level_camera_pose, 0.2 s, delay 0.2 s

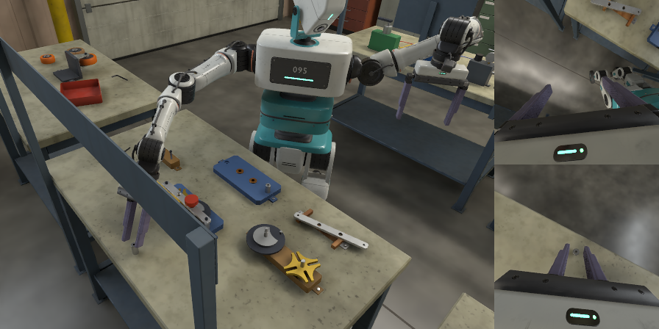R -291 804 691, -22 88 -41, -89 0 46, 36. L 551 549 974, 0 100 0, -98 0 21, 128. Base. Camera 862, 2 61 79, 100 -3 0
R427701423478588459411500546036 L638637493500600500402500521128 B500500500

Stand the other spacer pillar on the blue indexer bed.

R427707423
